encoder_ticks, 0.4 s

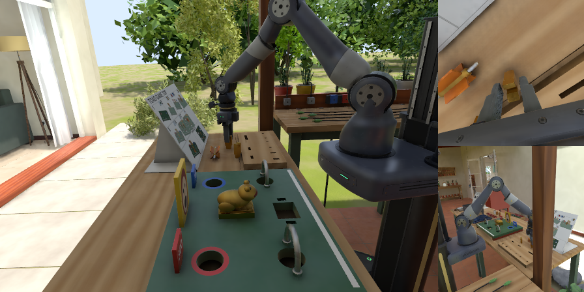R joints 43 51 79 0 51 -11, 427 -344 50, -1 0 -100, -53 -85 0, 28. Torso joints 507. Base. Camera 599 677 393, -12 -93 -34, -99 14 -5
2539,2633,2942,2046,2623,1921,28,507,0,0,2048

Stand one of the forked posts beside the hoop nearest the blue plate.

2540,2638,2942,2046,2617,1920,28,507,0,0,2048
